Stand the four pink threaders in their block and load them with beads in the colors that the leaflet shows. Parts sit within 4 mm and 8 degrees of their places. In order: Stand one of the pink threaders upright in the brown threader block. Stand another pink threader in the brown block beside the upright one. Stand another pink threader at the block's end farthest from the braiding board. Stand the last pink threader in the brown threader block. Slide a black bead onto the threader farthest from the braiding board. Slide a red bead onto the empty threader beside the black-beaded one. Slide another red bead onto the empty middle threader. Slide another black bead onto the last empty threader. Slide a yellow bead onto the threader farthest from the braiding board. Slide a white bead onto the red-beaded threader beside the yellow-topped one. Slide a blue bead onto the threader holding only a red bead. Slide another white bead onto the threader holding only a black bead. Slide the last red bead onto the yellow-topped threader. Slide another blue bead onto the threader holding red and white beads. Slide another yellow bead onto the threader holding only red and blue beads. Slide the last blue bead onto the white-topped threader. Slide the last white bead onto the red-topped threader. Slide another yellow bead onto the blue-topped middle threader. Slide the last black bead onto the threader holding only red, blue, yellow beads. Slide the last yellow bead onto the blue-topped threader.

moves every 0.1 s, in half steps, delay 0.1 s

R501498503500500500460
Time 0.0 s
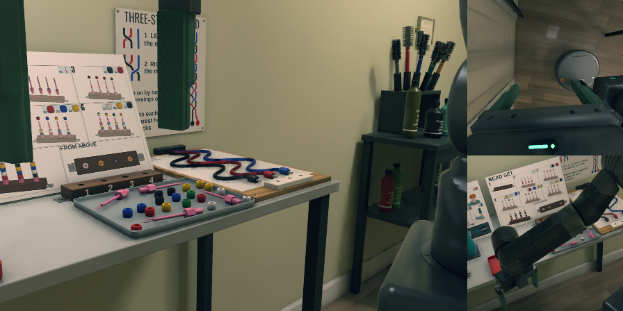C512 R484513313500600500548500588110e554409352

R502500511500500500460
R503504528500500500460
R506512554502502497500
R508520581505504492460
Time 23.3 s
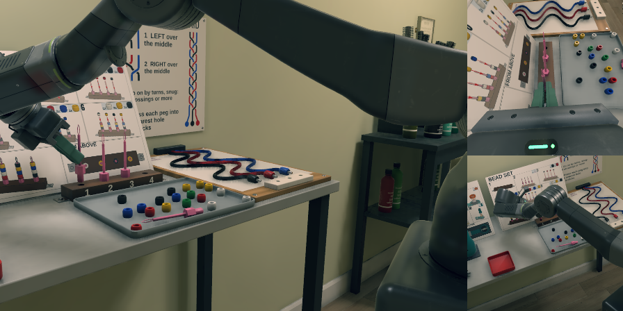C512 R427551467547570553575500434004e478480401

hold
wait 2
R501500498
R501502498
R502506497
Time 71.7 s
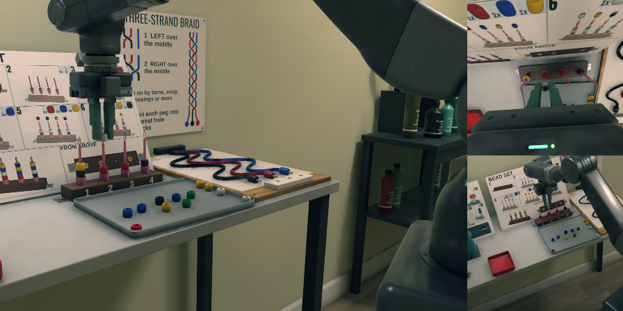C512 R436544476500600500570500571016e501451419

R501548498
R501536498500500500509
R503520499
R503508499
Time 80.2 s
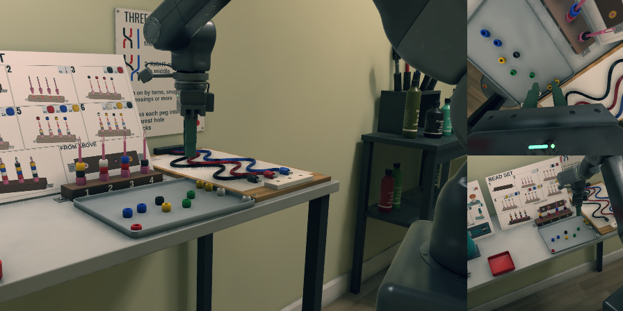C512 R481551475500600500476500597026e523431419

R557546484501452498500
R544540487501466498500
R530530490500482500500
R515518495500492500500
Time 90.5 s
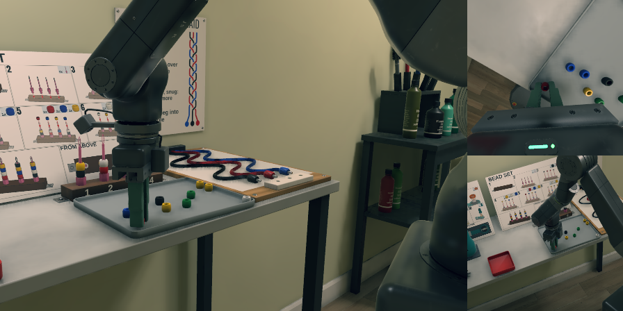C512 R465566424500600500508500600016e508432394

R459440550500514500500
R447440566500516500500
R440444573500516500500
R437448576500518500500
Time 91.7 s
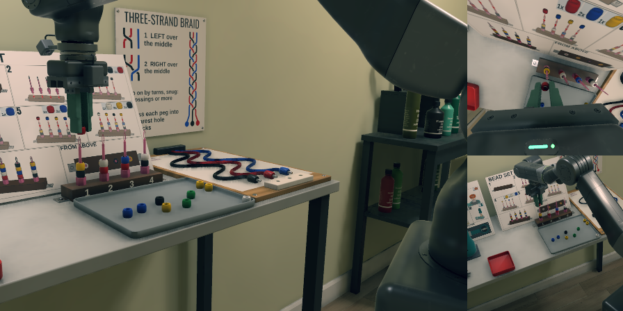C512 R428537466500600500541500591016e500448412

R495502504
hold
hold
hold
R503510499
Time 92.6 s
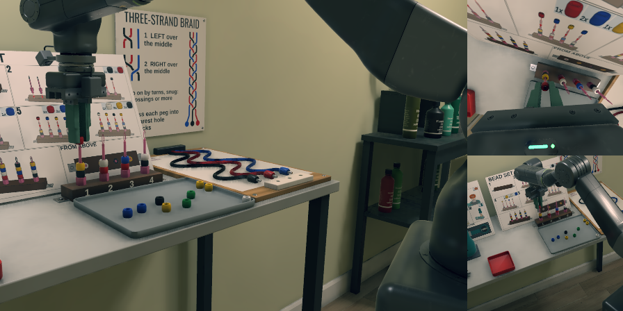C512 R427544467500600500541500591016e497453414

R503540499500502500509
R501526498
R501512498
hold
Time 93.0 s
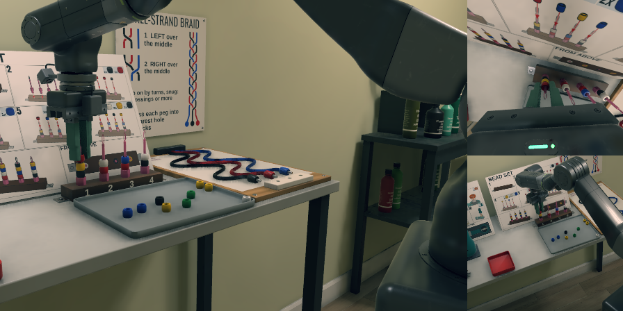C512 R427551467500600500541500591025e495456415

hold
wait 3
R514486492500502500500
R530474486500508500500
R551462471500524500500
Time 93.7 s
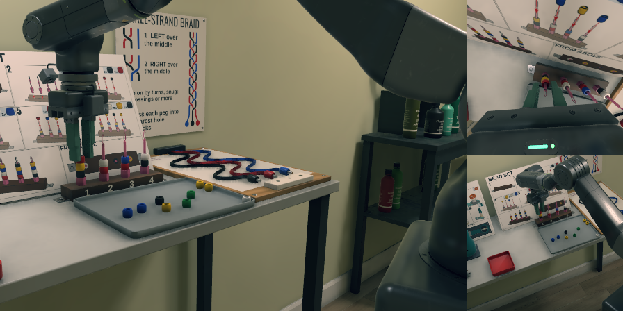C512 R429550466500600500543500590025e496455415

R571460455500542500500
R583470444500552500500
R588488440500554500500
R586514439500554500500
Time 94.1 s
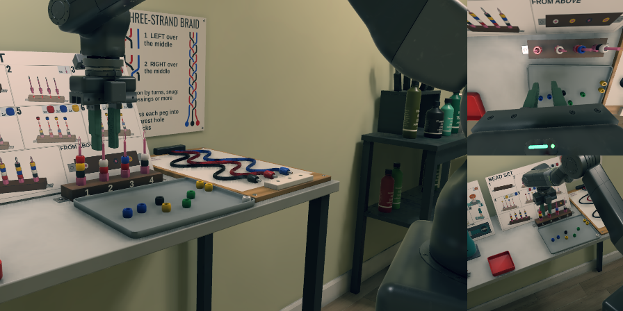C512 R445544456500600500569500572025e506439408

R578536440498554499500
R560560453498554499500
R542576467500548500500
R523568482501534498500
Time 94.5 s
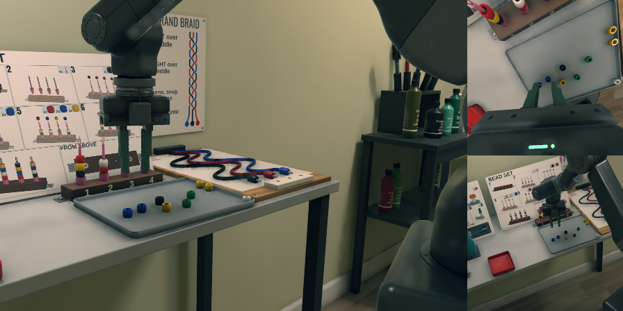C512 R460554445499600500592501539025e513431403

R509546494500518500500
R504524498500508500500
R503510499
hold
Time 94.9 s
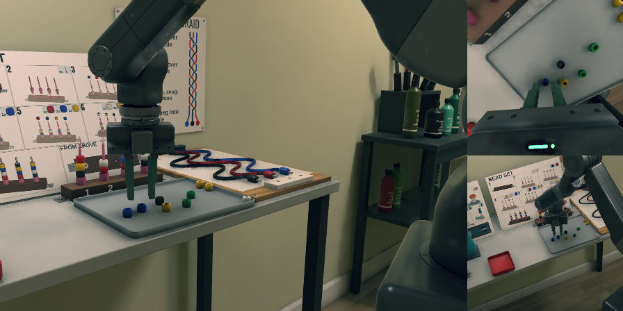C512 R462563444500600500596500526025e509434404

hold
hold
R503508499
R503518499
R500522500
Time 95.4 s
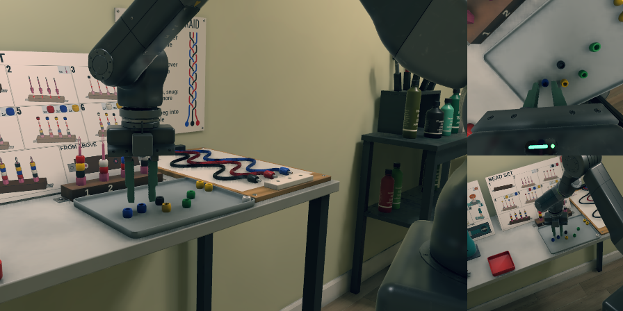C512 R462564443500600500596500527025e509435404

R500516500500500500488
R503508499
R503504499
hold
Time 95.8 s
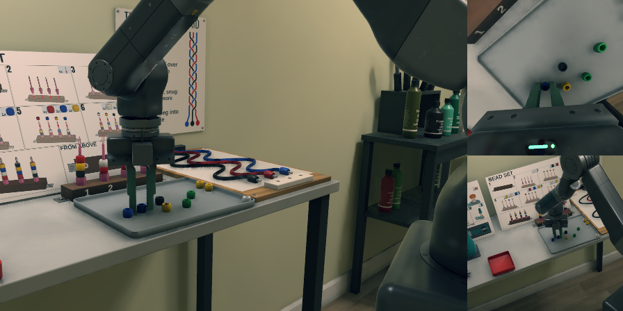C512 R462568444500600500596500527016e507437405

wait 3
R499482502
R496462507500498500500
R482440524500494500500
R467426545500492500500
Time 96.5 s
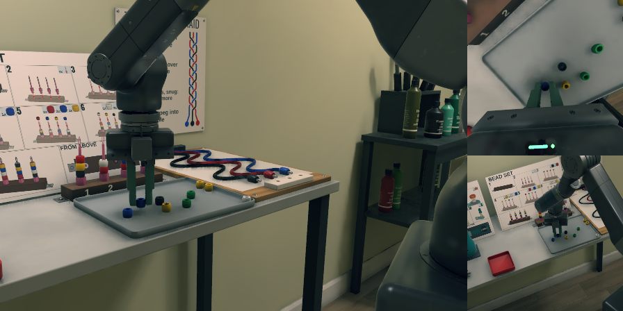C512 R461564444500600500596500527017e508436405

R455426559500490500500
R448430567500488500500
R446434570500488500500
R445438572500490500500
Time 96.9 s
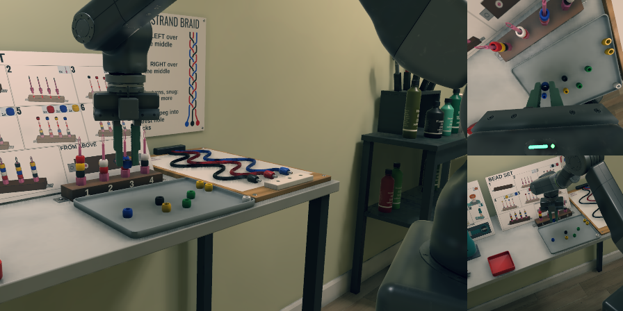C512 R452549456500600500594500535017e510436408

R445448572500490500500
R448460567500490500500
R462480549
R477498528501498503500
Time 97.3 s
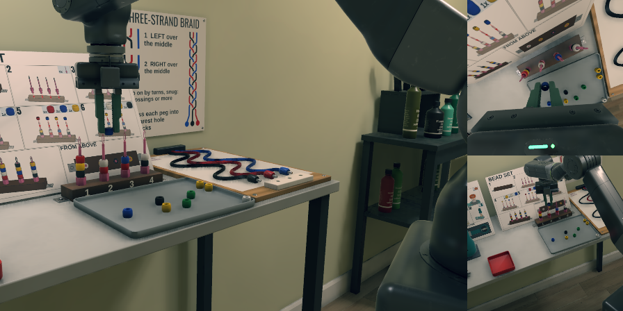C512 R439537472501600499591499542017e505445416

R490504512
R498502503
R501502498
hold
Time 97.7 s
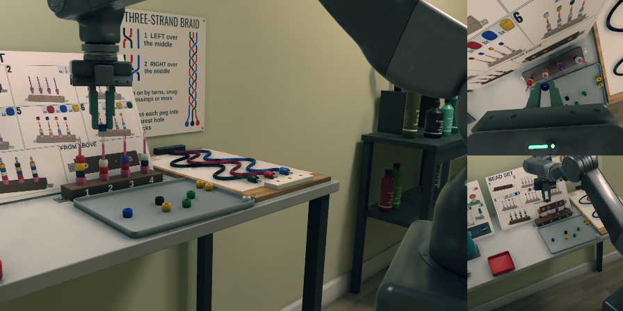C512 R436537476500600500590500543017e502449418

hold
hold
R502510497
R504524498
R503536499
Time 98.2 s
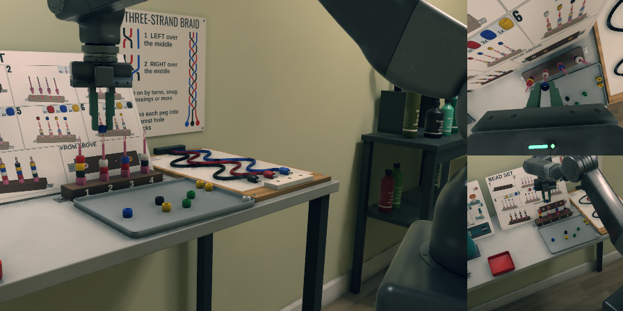C512 R436539476500600500590500543017e502449418

R501542498
R501544498
R501540498500498500510
R503526499500498500509
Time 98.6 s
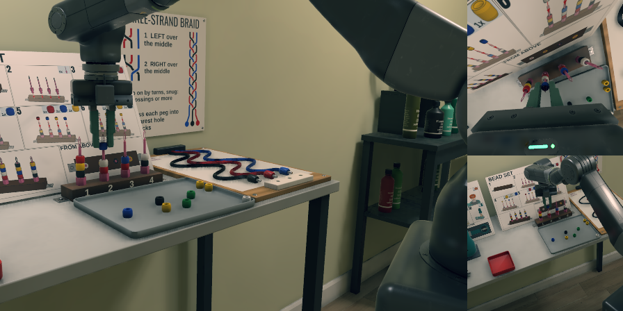C512 R436548476500600500590500543017e500452419

R503512499
hold
hold
hold
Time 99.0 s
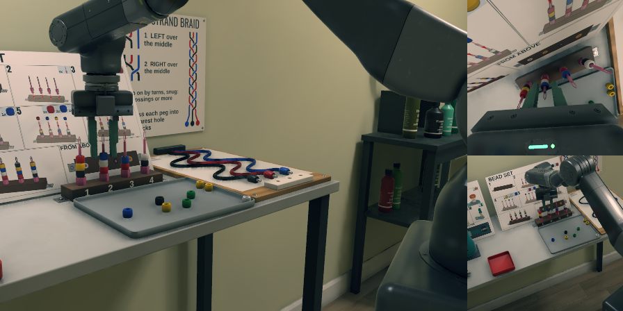C512 R436552476500600499590500544026e499454420

hold
R501498498
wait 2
R509486486
R518474471502498501500
R540470452502490501500
R561474437500482500500
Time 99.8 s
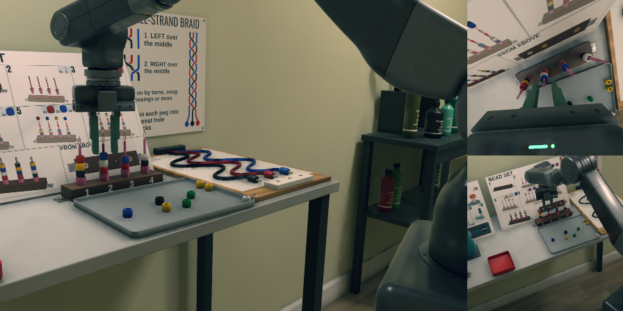C512 R439548472500600500589500545026e501450418

R577486430500480500500
R585502429498478499500
R588518432498478499500
R586532439501478498500
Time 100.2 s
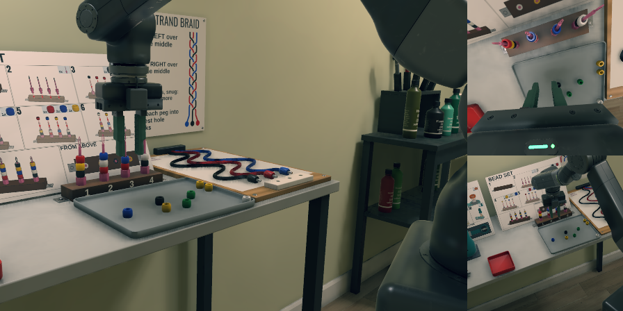C512 R456547457499600500581501559026e512435409

R576548447501480498500
R564558455498482499500
R540554474498486499500
R519542488500492500500
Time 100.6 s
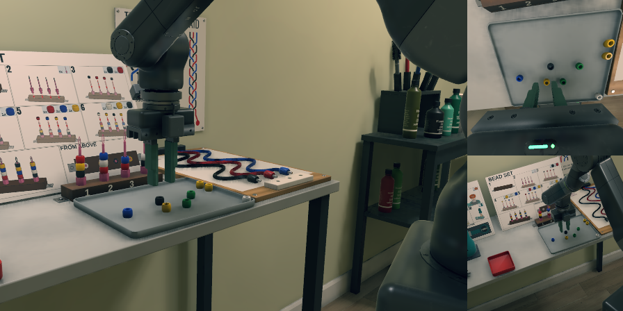C512 R471558446500600500572500570026e516429405

R506526494
R502510497
hold
R503498499
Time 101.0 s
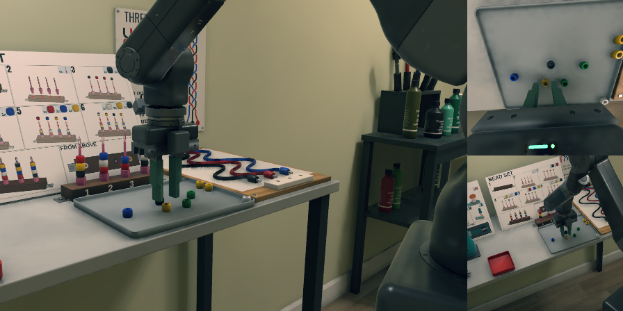C512 R472563445500600500570500571026e514431406

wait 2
R500510500
R503520499
R503520499
R501516498500500500487
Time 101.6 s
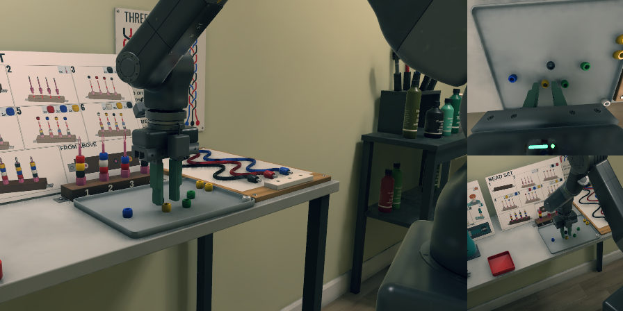C512 R472565446500600500570500571026e513433407

R501510498
R501504498
hold
hold
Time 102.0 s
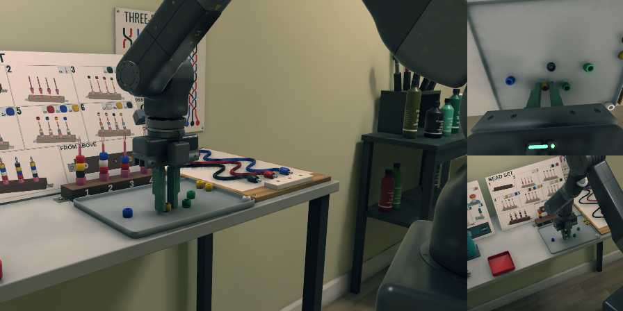C512 R472568445500600500570500571016e511434407

R502500501
hold
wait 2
R500484500
R497468505
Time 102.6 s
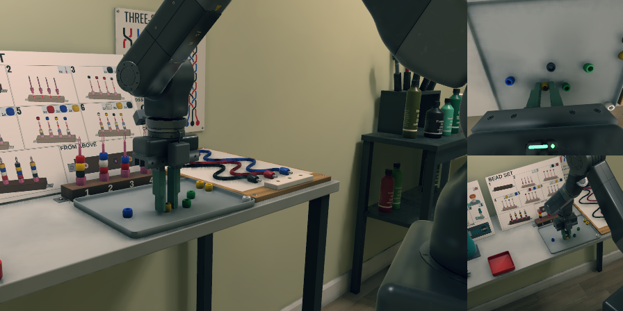C512 R472568446500600500570500571016e511434408

R486450522
R472440541
R462438556
R457442565
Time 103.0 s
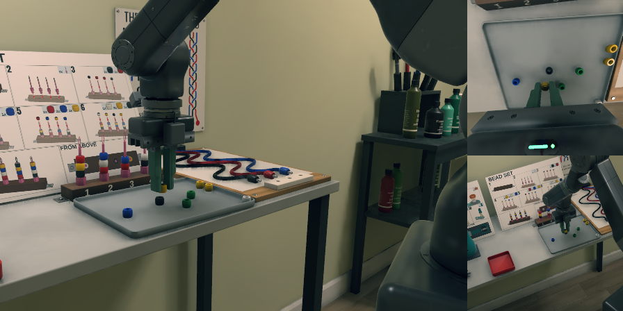C512 R469558450500600500570500571016e515431407

R453446570
R452450572
R450454572
R450456572
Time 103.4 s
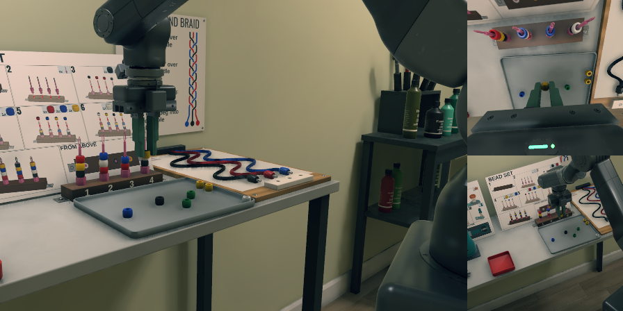C512 R459547466500600499570500571016e513435413

R453460570
R458466563
R468480546
R479494529
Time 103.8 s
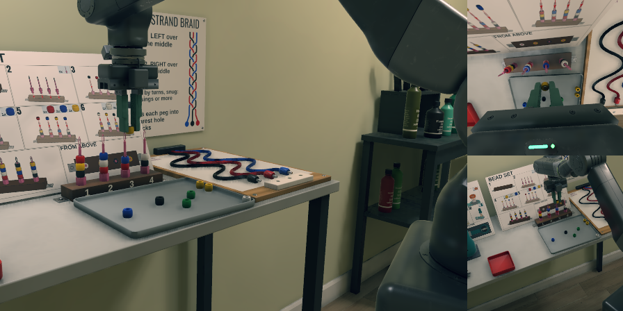C512 R448538481500600499570500571016e508444420

R490500512
R498502503
hold
hold
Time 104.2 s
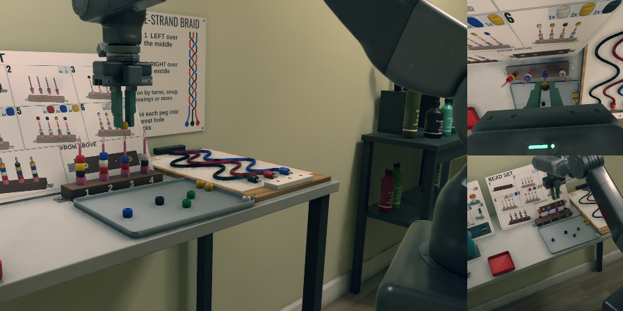C512 R445538485500600500570500571016e506448423

hold
R501510498
R501524498
R501536498
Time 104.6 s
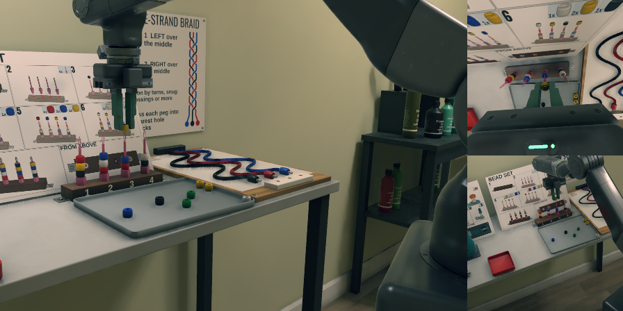C512 R445540485500600500570500571016e506448423

R501542498
R501544498
R502540497500500500510
R501526498502500501509
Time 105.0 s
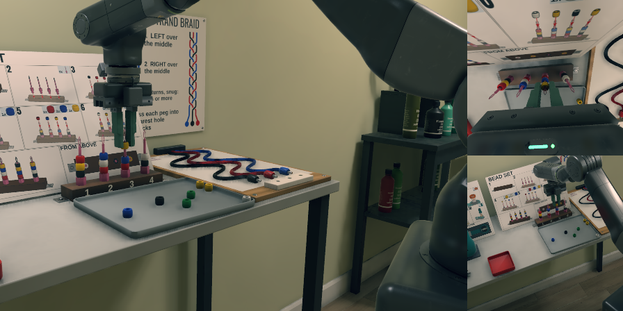C512 R445549485500600500570500571016e504452424

R501510498
R501502498
hold
hold
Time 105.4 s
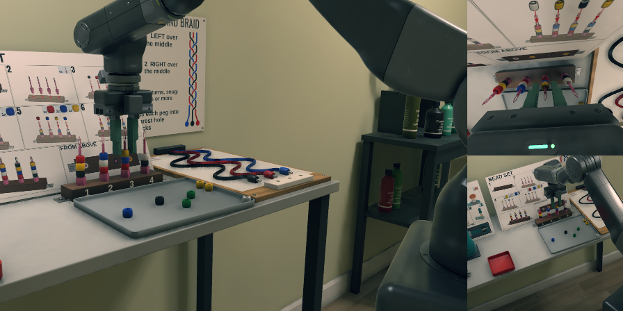C512 R445552485500600500570500571025e503453425

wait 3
R505482496
R509466489
R515458469
R520462446
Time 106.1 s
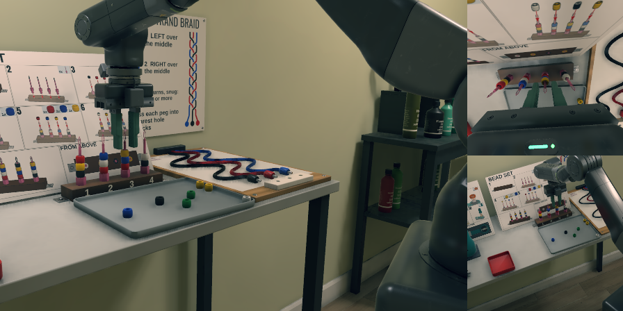C512 R446547483500600500570500571025e505450424

R524478425
R526500410
R523520403
R522532405
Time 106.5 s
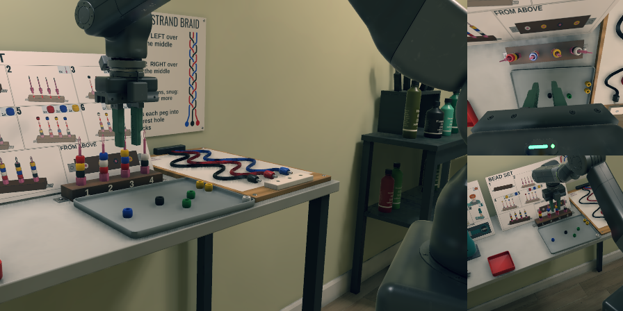C512 R451545467500600501570500571025e510439414

R520542409
R518546412
R519548417
R517546425
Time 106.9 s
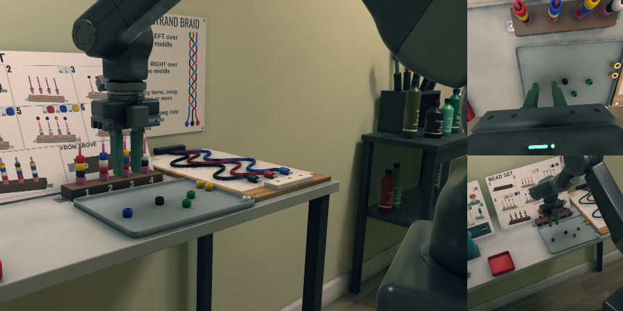C512 R455555447500600501570500571025e510434405

R512538448
R508530469
R504518486
R503506495
